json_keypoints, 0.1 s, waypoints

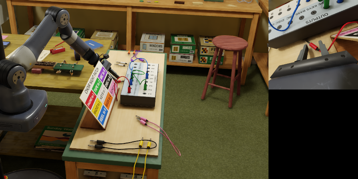R 474 453 39, 77 -6 -64, -7 -100 1, 40. Base. Camera 772 -1329 998, -9 86 -49, 99 12 2
{"arm": {"points": [381.7, 459.7, 115.8, 475.9, 482.6, 39.1, 471.9, 423.2, 39.5]}, "base": [0.0, 0.0, 0.000]}

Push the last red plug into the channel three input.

{"arm": {"points": [383.6, 459.8, 110.2, 477.9, 482.9, 33.6, 473.9, 423.5, 33.9]}, "base": [0.0, 0.0, -0.001]}
